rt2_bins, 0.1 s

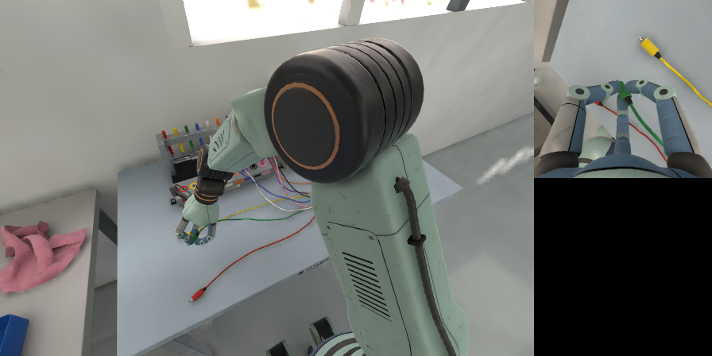R 401 240 74, -9 44 -89, 18 -88 -45, 11, tips 0 -13 144, 12 6 144, -12 6 145. Base. Camera 47 177 631, 62 -29 -73, -42 -91 0

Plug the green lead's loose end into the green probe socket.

0 138 123 132 116 125 130 255 128 128 128 128 128 128 128 128 128 128 128 128
